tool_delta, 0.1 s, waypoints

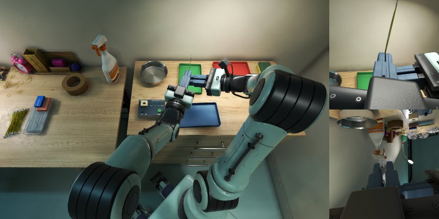R 104 535 427, -87 34 36, -34 11 -93, 10. L 85 487 414, 34 -12 93, 94 -1 -35, 0. Camera 715, 0 88 48, 100 0 0

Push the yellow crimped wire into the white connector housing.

R500501500500500499495 L492499501500499500499
